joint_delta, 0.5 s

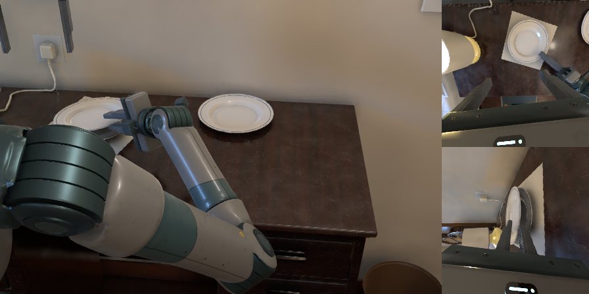R joints 29 30 -30 103 60 -46 71, 710 -89 56, 59 71 -39, -25 -30 -92, 18. L joints 100 15 -83 77 -83 101 -110, 669 42 266, 0 0 -100, 12 -99 0, 128. Torso joints 644. Camera -410 -477 778, 82 9 -57, 11 -99 0

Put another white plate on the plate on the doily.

R553497473506454387574499
